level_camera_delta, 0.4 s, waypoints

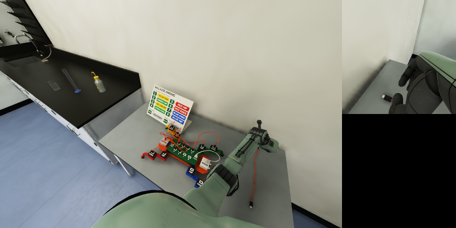R 643 712 435, 20 87 45, 89 3 -45, 9, tips 23 36 129, 24 76 130, 8 52 89, -14 48 80. Base. Head -24 44. Camera 807, 0 69 72, 100 0 0

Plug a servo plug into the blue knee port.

R506562503502502499499t500499500i500501500m500500499r500500499 B500500500
